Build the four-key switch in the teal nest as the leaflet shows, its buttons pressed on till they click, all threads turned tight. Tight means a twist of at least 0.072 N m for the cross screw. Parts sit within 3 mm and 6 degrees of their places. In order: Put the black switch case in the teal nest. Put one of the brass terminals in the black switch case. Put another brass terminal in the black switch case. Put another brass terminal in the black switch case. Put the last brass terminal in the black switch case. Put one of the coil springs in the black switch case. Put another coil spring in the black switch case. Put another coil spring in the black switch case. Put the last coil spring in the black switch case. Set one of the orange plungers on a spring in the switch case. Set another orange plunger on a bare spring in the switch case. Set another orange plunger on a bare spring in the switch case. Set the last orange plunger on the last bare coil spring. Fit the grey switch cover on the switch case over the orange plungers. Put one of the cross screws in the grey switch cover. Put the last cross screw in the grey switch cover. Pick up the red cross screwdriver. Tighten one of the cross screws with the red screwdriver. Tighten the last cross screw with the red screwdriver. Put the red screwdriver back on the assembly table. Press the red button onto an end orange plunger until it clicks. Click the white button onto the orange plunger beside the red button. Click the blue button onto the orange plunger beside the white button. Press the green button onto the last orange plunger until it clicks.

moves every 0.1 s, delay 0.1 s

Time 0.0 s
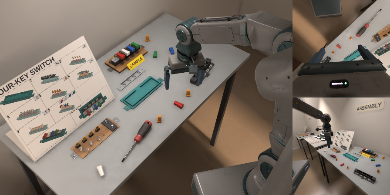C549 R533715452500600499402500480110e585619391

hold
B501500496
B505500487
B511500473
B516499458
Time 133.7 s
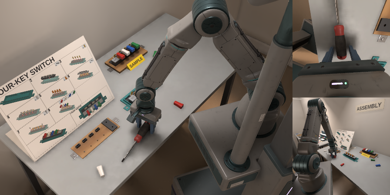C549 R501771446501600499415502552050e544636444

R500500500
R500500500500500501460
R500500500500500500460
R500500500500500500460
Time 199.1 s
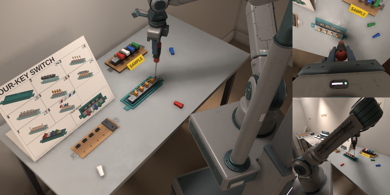C549 R511723509501600500528500596031e597655519

R501504500500537500500e500488490
R501503501500552500500e500480484
R501503501500559500500
R500503501500562500500
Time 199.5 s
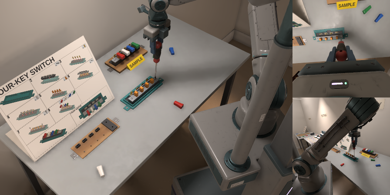C549 R511723509500600499574500568031e597651515

R500503500500562499500
R500503500501563499500
R501503500501563500500e492479474
R501503500501563500500
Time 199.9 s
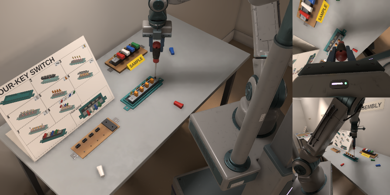C549 R511723509501600499599499487031e595640505

R501503500500562500500
R500503500500562499500
R500503500501563499500
R500503500501563499500
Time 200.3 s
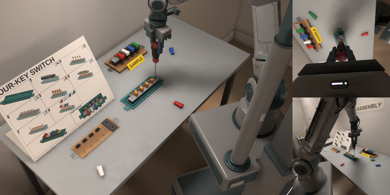C549 R512724509501600499554499416031e591633494

R501503500500563500500e490490480
R501503500500563500500
R501503500500563500500
R500503499501562499500
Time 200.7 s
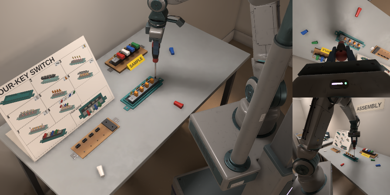C549 R512724508500600499470499405031e587628485

R499503499500562499500
R500503500500563499500
R500503500500563500500e493498491
R500503500500563499500
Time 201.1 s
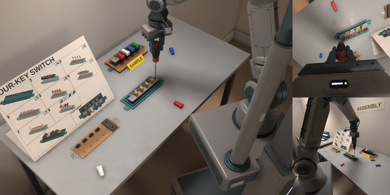C549 R511724508500600499408500462031e583625478

R500503500500562499500
R500503500500562500500
R500503500500563500500
R500503501500563500500
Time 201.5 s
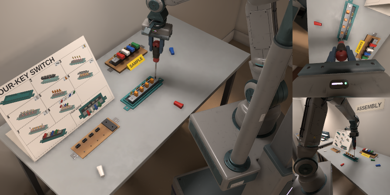C549 R511724508500600499411500546031e581624474

R500503501500563499500
R500503500500563499500
R500503500500562500500
R500503501500557500500
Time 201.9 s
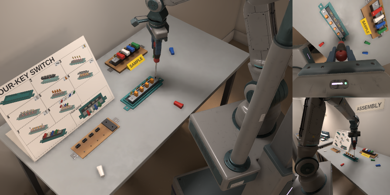C549 R511724509501600499478501598031e578624470

R500503501500548500500e497501498
R500499500
R500496500500502500500
R500496500500478500500
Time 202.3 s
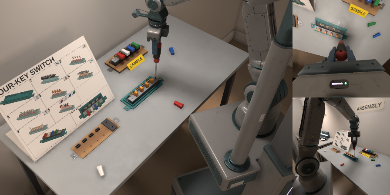C549 R511724509500600499530501596031e577624469

R500498500500461500500
R501500500500449500500
R501500499499443500500
R501499499499440500500
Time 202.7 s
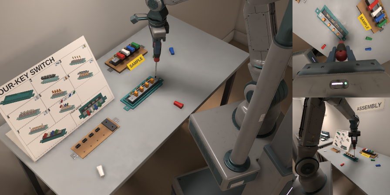C549 R511723509501600499473501596031e578624470

R500499500500439500500
R500499500500439500500e506501510
R501500500500439500500
R501500500499440500500
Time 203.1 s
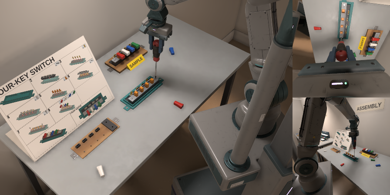C549 R511723508501600499409501542031e580624473

R501500500499439500500
R500500500500439500500
R501500500500439500500e508504512
R501500500500439500500
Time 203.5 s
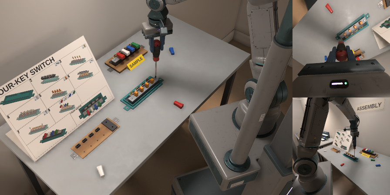C549 R512723508501600499409500459031e582625476

R501500501499439500500
R500499501499439500500
R500500500500439500500e509506517
R500500500500439501500
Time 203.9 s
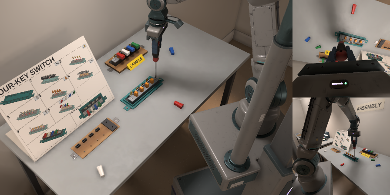C549 R512723509501600499472499404031e586627482

R500500500500440500500
R500499501500440500500
R500500501500439500500e510513525
R500500501499439500500
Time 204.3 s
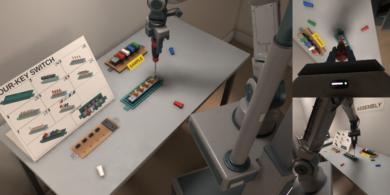C549 R512723509501600500554499416031e589630489

R500500501499439500500
R499500500500439500500
R500500499500439501500
R500500499500439500500e508523528
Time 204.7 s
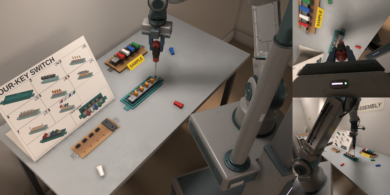C549 R511722509501600500599499487031e594636500

R500500500500440500500
R499500500499440500500
R499500500499440500500
R500500500500444500500
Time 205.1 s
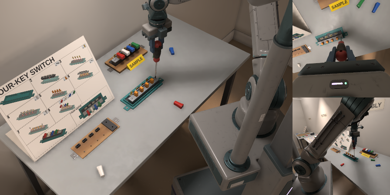C549 R511722509501600499575500566031e596646511

R500500499500452500500e502522518
R500500499500471500500
R500500500499488500500
hold
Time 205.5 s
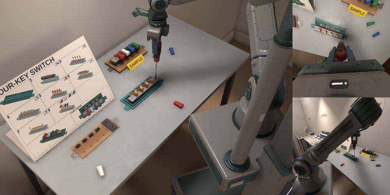C549 R511722509501600500529500596031e597654518

R500500499500500500500
hold
R499501500
R499501501
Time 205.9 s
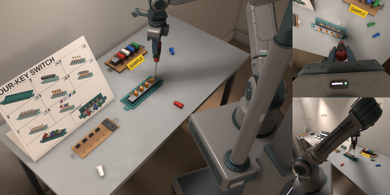C549 R511722509501600500528500596031e597655518

R500503501
R500505500500503500500
R501504500500519500500
R501503500500537500500
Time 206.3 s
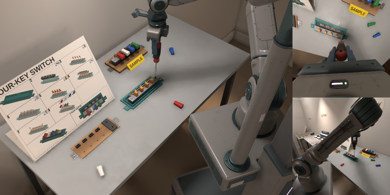C549 R511723509501600500531500595031e597655518

R501503500500551500500
R501503500501558500500
R501503500501562500500e495476477
R501503500500563499500
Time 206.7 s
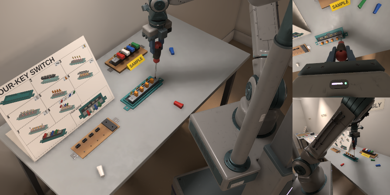C549 R511723509500600499586500551031e596646511

R500503500500563500500
R500503500500563499500
R500503499501562499500
R501503500500562500500
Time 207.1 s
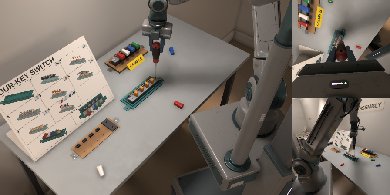C549 R511724509501600499594499466031e594637501

R501503500500563500500
R501503500500563500500e490488478
R500503500500563499500
R500503500500563499500
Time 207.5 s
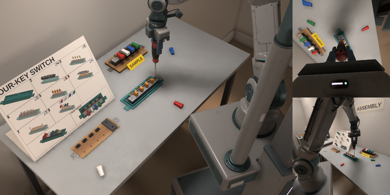C549 R512724508500600499535499406031e590630490

R500503500500563499500
R500503499501563499500
R501503499501563499500
R501503500500562500500e493496488
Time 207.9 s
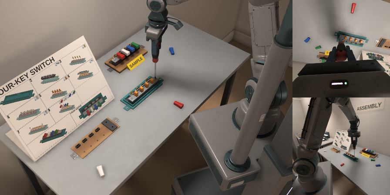C549 R511724508501600499450500413031e585627482

R500503500500562500500
R500503500500563499500
R500503500500563499500
R500503500500563500500
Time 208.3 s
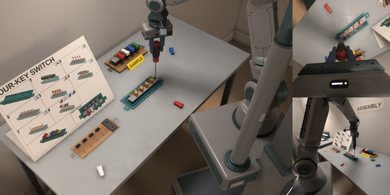C549 R511724508501600500402500482031e582625477

R501503500500563500500
R500503500500563499500
R500503500500562499500
R500503501499562500500e495501496
